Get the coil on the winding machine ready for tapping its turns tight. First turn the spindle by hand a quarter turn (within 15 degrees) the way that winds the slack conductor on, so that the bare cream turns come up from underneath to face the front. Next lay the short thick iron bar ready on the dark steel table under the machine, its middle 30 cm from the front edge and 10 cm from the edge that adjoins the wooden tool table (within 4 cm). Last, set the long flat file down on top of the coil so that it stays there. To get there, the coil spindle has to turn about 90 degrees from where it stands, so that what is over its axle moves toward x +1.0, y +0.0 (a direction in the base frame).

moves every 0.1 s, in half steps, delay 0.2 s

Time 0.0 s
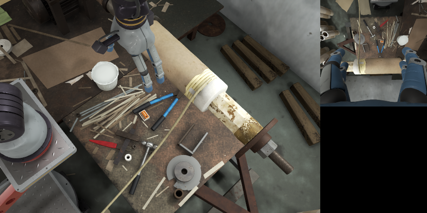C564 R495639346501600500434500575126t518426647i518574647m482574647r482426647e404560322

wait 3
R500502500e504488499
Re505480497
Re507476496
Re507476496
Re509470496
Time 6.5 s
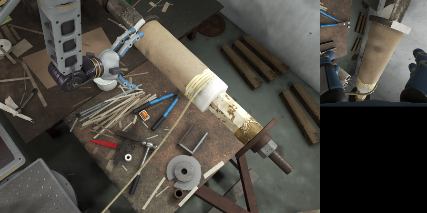C564 R492692384570546555514416552126t518408635i518592636m482592636r482408636e455568356

R500512510542508495500t500499500i500497502m500497502r500502502
R498508511534506495500t500508504i500483508m500483508r500517508
R499506506524504497500t500503502i500498501m500498501r500502501
R501502504516502498500t500500501i500504498m500504498r500496498
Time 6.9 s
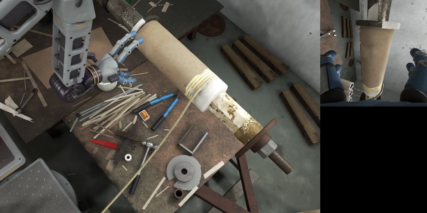C564 R491695387575526561514404523126t518412638i518586639m482586639r482414639e461584363

R500502502512500499500t500497499m500509496
hold
Ri500502499
hold
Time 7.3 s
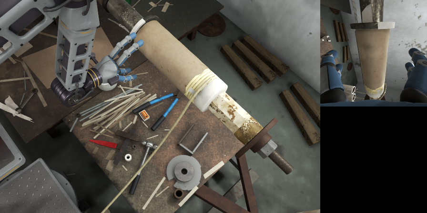C564 R491695388576518562513402512126t518414639i518585639m482586639r482414639e463592365

hold
R522504507t500504502i500499501m500497502r500502502
R547510516t500507504i500495503m500494504r500506504
R571516525t500506504i500492506m500494504
R585518532i500495503m500494503r500507504
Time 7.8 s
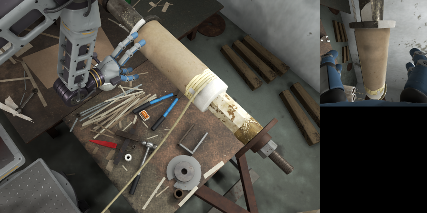C564 R495695389576518562513402511126t518415640i518586639m482586640r482414640e464592364

R583518539t500502502i500495503m500494504r500507504
R566514540t500503502i500495503m500495503r500505503
R546510533t500503502i500496502
R530506522t500502501i500496502m500495502r500505502
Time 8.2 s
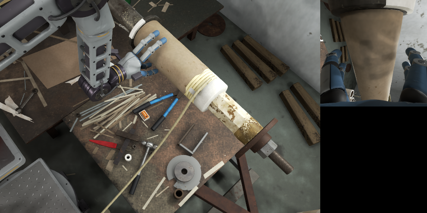C564 R511699396576517563513402511126t518420644i518579644m482579644r482422645e467593361

R513504511t500506502i500490504m500489504r500511504
Rt500501500i500500501m500501500r500499500
Ri500502499m500503499
Rt500499500i500500499m500502499r500498499
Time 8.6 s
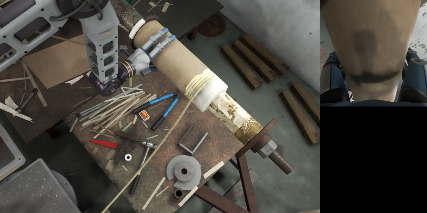C564 R517700400576518563513402512126t518426646i518572647m482571648r482429647e467594361

Rt500505501i500495500
Rt500508501m500499500
Ri500495500
Rt500504500i500495500m500501500
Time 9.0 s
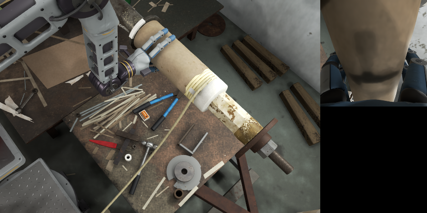C564 R516700400576518563513402512126t518427646i518571647m482573647r482426646e467594361

Rt500498500i500496500
Rt500503502i500494502m500493503r500507503
Rt500515504i500479504m500476506r500523506
Rt500526504i500464503m500461505r500538506
Rt500529503i500458502m500461504r500540504
Ri500458501
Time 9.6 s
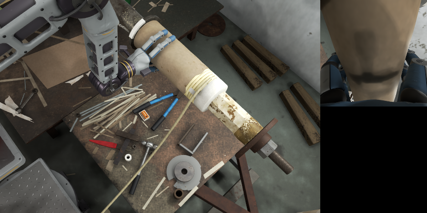C564 R516700400576518563513402512119t518432647i518566647m482569648r482430648e467594361

R502498500495500503500t500526503i500457502r500536504
R502498500490500510500i500457501
R502496500484500518500
R502496502475500526500
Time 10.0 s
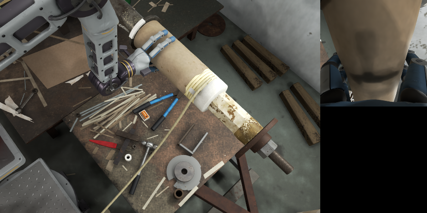C564 R516700400576520562515402513116t519434648i518566647m482567648r482434649e467594361

R502496502471500533500
R502496502467500536500
R502496502466500538500
R502496502464500539500
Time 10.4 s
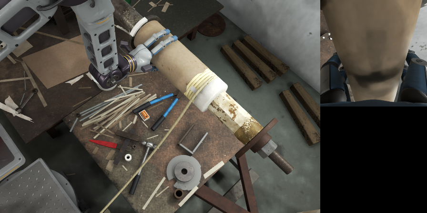C564 R516701400572536559527407524116t519434648i518566647m482567648r482434649e464585359

R502496502464500539500
R502496502464500541500
R502496502464498541500
R502498502464498539500i500455502m500462504r500534504
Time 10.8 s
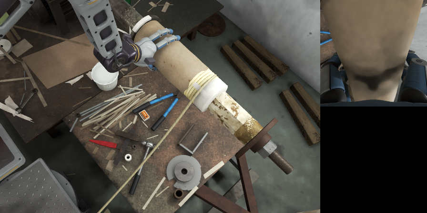C564 R516701400563560550545420539116t519434648i518566647m482567648r482434649e458572357

R502500502464500539500
R502500502464500539500
R500500502466500538500
R500498500466500540500
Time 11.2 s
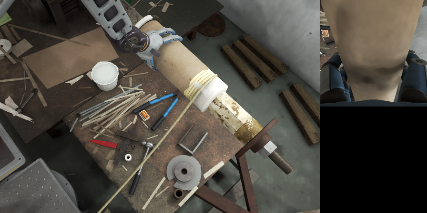C564 R517701400548580536560440553116t519434648i518566647m482567648r482434649e454565354

R502500500466498540500
R504504499466498538500
R502500502466500538500
R502502502464500539500
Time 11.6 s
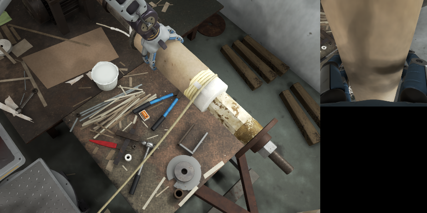C564 R516701400530593521570464562115t519435648i518566647m482566648r482434649e453564355

R502502502466500538500
R502502502466500538500i500454501r500533503
R500502502466500538500
R500502502466500538500
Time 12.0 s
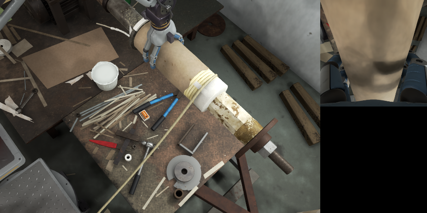C564 R516701400510599503575490566115t519435648i518566647m482566648r482434649e456570358

R500502502468500538500
R500504500469500536500
R500502500474500528500
R498502500481500523500
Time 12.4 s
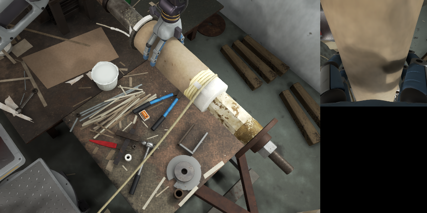C564 R516701400490599486574517565115t519435648i518566647m482566648r482435649e460582362

R498502498485500518500
hold
R498502498
Rr500531503
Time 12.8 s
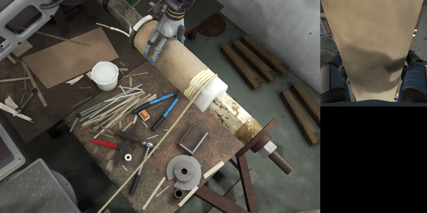C564 R516701400483596480573526564115t519435648i518566647m482567648r482435649e462589364

Rt500519502i500465503m500471504r500523503
Rt500506502i500488503m500490503r500508502
Rt500499500i500500501m500500501r500500501
Ri500500501m500500501r500499500
R498504498i500500501m500499500
Rt500499500m500498501r500500501
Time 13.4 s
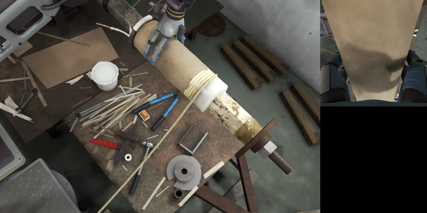C564 R516700400482596478572528563119t519433648i518568647m482569648r482433649e463591365

Rt500497500i500501500m500500501r500498499
Rt500492499i500505499m500505498r500492497
Ri500506499m500506497r500490495
Rt500495498i500506498m500506496r500492496
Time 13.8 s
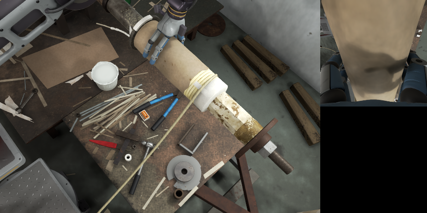C564 R516701400479595476571532563123t519432648i518571647m482572647r482431649e464594365

Ri500503499r500497498
Ri500501500m500501499r500500501
Rt500498499m500501500r500499500
R500500500505500495500t500497498i500501499m500501500
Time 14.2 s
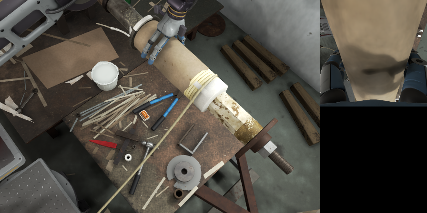C564 R516701399478594475571533562126t519424646i518578645m482579644r482423644e464594366

R500500500511500487500m500500501r500499499
R500498500518500480500m500499500
R500500500523500474500
R498500498526500472500
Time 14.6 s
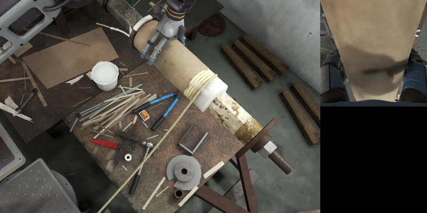C564 R516701400482596479572527564126t519422644i518578644m482580644r482422644e463590365

R498500498526500472500
R498498498526500472500
R498498498526500470500
R495500497526500470500
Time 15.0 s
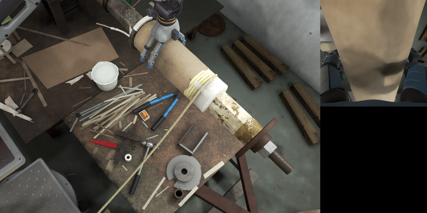C564 R516701400502600496575501566126t519421644i518579644m482579644r482421644e458576360

R495502497526498470500
R497500497526500472500
R500500498528500471500
R500504498526500470500
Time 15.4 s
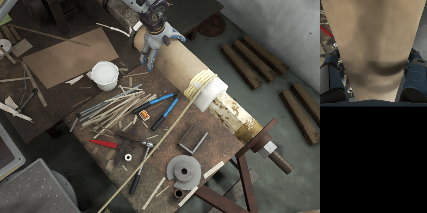C564 R516701400524596515572472564126t519421644i518579644m482579644r482421644e454566356

R500504500526500470500
R500504502526500472500
R500506502528500471500
R502506502528500469500
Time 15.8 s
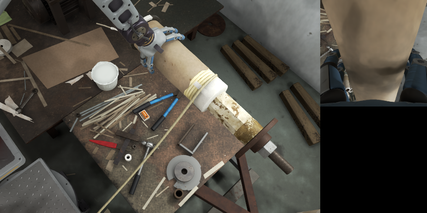C564 R516701400543584532563446556126t519421644i518579644m482579644r482421644e453564355

R503506503526500470500
R505504505526500470500
R505504505526500470500
R505504503526500472500
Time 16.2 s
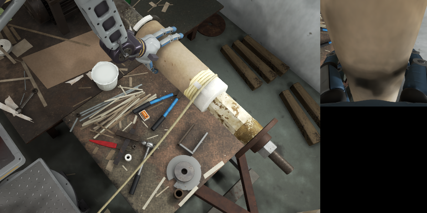C564 R517702401559565547549424543126t519421644i518579644m482579644r482421644e457570356

R503502503525498474500
R502500502520498479500
R502500500513500485500
hold
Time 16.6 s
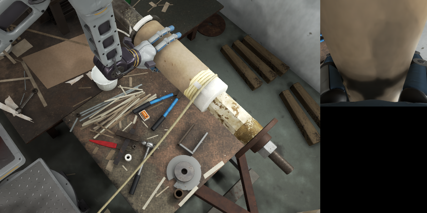C564 R518702402570542557532409528126t519421644i518579644m482579643r482421644e462581359

hold
hold
R500500502
hold
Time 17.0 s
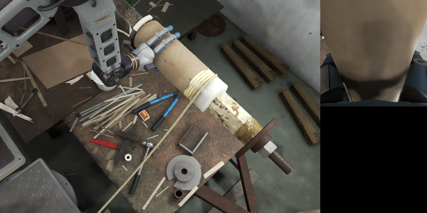C564 R519702402573534559526406523126t519421644i518579644m482579644r482421644e464586360

hold
R500500500t500501501i500496502m500499501r500503502
Ri500495503m500497502r500505503
Ri500499500
Ri500501499m500496502r500501500
Rt500504502i500492503m500495502r500508503
Rt500507503i500488505m500492503r500512504
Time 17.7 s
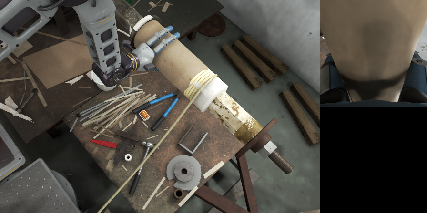C564 R518702402573535559526406523126t519421644i518578644m482577645r482423645e464586360

R500500502498500502500i500490504
R502500502495500505500i500493503r500508503
R503502503490500510500m500494502
R505502503485500516500
